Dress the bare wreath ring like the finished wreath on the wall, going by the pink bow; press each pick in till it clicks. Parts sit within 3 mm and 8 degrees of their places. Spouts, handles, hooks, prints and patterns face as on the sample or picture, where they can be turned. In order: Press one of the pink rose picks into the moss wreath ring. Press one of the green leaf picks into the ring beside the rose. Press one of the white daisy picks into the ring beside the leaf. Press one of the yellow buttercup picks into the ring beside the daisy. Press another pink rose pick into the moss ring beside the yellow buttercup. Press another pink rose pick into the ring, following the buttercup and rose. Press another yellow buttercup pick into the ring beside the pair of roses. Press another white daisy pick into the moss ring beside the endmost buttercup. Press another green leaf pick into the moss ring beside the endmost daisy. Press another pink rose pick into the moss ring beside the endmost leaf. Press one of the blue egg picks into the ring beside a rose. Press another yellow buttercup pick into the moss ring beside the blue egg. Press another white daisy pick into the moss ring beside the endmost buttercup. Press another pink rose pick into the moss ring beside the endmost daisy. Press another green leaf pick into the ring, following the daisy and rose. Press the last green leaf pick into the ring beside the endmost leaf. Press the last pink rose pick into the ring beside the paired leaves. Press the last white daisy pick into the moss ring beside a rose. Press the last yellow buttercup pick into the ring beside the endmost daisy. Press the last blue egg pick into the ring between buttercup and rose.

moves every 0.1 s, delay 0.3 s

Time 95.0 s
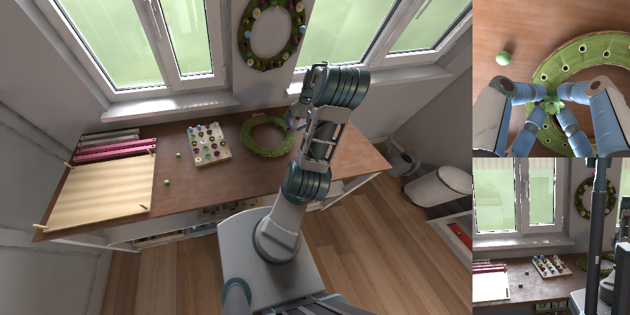C556 R577650403499600500411500545027t500478656i524500657m500523657r478500657e560556339

Ri474500486m498477487
R500502500m498477487
R500512501m497477488
R501522501m497477488
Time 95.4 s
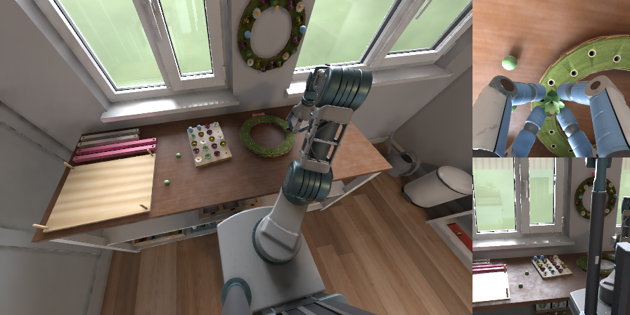C556 R579652403500600500411500545027t500478656i524500657m500523657r478500657e562556340

R501523501m497477488
R501519500m497477488
R500515499m497477488
R500514500m497477487
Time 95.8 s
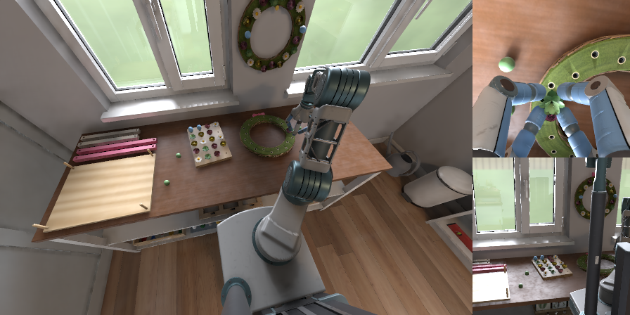C556 R579658403500600500411500545027t500478657i524500657m500523657r478500657e562558343

R500514500m497477487
R500515500m497477488
R500513500m497477488
R500514499t499516491i471500483m497474485r529500483
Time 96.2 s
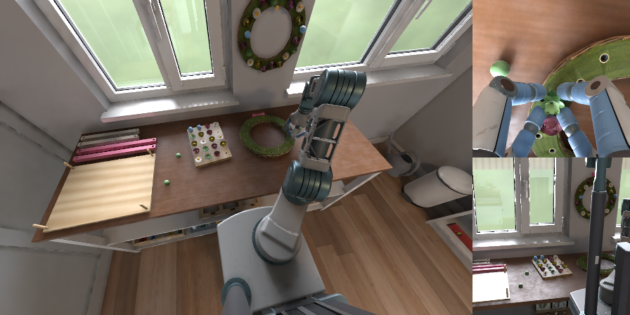C556 R579665403500600500411500545027t500478657i524500657m500523657r478500657e563561345

R500514499t500519490i468500481m500471483r532500480
R500514499t500521489i465500479m500468481r535500478
Rm500468481
hold
